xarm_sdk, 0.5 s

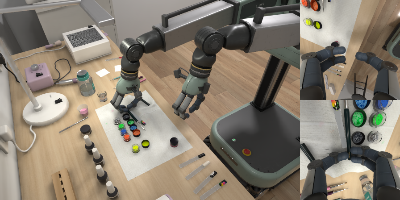R 800 -147 7, 23 3 -97, 97 9 23, 3, tips 0 -11 130, 12 9 131, -12 9 131. L 660 43 76, 26 6 -96, -94 -22 -27, 20, tips 0 21 129, 12 -17 130, -12 -17 130. Camera 969 418 602, -31 -65 -69, -88 48 -6
right.set_servo_cartesian([800.4, -147.4, 7.0, 166.7, -0.2, 95.6])
right.set_gripper_position(22)
right.move_thumb(0.0, -11.5, 129.8)
right.move_index(11.5, 8.7, 131.2)
right.move_middle(-11.5, 8.9, 131.0)
left.set_servo_cartesian([659.8, 43.1, 76.2, -164.3, 0.0, -76.6])
left.set_gripper_position(136)
left.move_thumb(0.0, 20.5, 129.1)
left.move_index(11.5, -17.0, 130.4)
left.move_middle(-11.5, -16.5, 130.4)

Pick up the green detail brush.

right.set_servo_cartesian([800.9, -147.7, 38.5, 166.6, -0.2, 95.5])
right.set_gripper_position(0)
right.move_thumb(0.0, -7.8, 127.7)
right.move_index(11.5, 5.5, 129.4)
right.move_middle(-11.5, 5.8, 129.3)
left.set_servo_cartesian([659.7, 43.1, 76.3, -164.3, 0.0, -76.6])
left.set_gripper_position(96)
left.move_thumb(0.0, 17.0, 128.8)
left.move_index(11.5, -15.0, 129.9)
left.move_middle(-11.5, -14.6, 129.9)
